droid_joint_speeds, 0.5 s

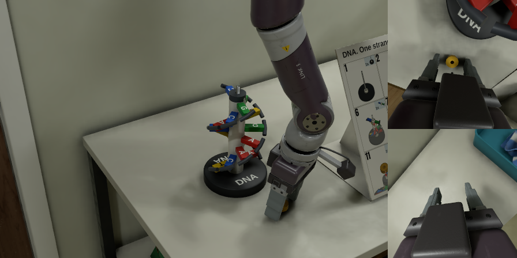R joints 69 26 45 101 -37 -29 9, 275 -558 1005, 46 -37 -80, -63 -78 0, 60. L joints 68 54 52 97 -14 -31 -32, 170 386 817, 16 7 -99, 40 -92 0, 60. Torso joints 861. Base. Camera -444 941 1522, 72 -42 -55, -52 -86 -1

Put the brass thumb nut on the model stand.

[0.00, 0.00, 0.00, 0.00, 0.00, 0.00, 0.00, 0.37, -0.01, 0.00, 0.00, 0.00, 0.00, 0.00, 0.00, 1.00, 0.000, 0.000, 0.000, 0.000]
